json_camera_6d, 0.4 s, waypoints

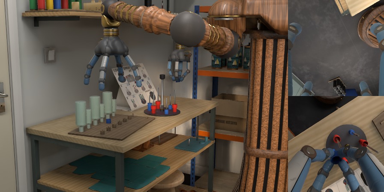R 209 -108 2341, -6 100 8, -96 -8 28, 22, tips 0 -20 179, 19 0 179, 0 22 179, -21 0 178. L -126 -56 1507, 0 98 18, 27 -18 95, 195, tips 0 110 179, 110 0 179, 0 -110 179, -110 0 179. Base. Camera 1357, 0 -98 -18
{"right": {"position": [0.209, -0.108, 2.341], "rotation": [-0.284, 0.055, -0.957, -0.957, -0.081, 0.279], "gripper": 0.022, "thumb": [0.000, -0.020, 0.179], "index": [0.019, 0.000, 0.179], "middle": [0.000, 0.022, 0.179], "ring": [-0.021, 0.000, 0.178]}, "left": {"position": [-0.126, -0.056, 1.507], "rotation": [-0.962, -0.049, 0.267, 0.272, -0.177, 0.946], "gripper": 0.195, "thumb": [0.000, 0.110, 0.179], "index": [0.110, 0.000, 0.179], "middle": [0.000, -0.110, 0.179], "ring": [-0.110, 0.000, 0.179]}, "base": [0.000, 0.000, 0.000]}

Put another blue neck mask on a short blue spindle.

{"right": {"position": [0.171, -0.042, 2.416], "rotation": [-0.405, 0.165, -0.899, -0.887, -0.311, 0.342], "gripper": 0.007, "thumb": [0.000, -0.009, 0.174], "index": [0.003, -0.001, 0.170], "middle": [0.000, 0.008, 0.172], "ring": [-0.006, 0.000, 0.170]}, "left": {"position": [-0.127, -0.056, 1.507], "rotation": [-0.962, -0.049, 0.267, 0.272, -0.176, 0.946], "gripper": 0.195, "thumb": [0.000, 0.110, 0.179], "index": [0.110, 0.000, 0.179], "middle": [0.000, -0.110, 0.179], "ring": [-0.110, 0.000, 0.179]}, "base": [0.000, 0.000, 0.000]}
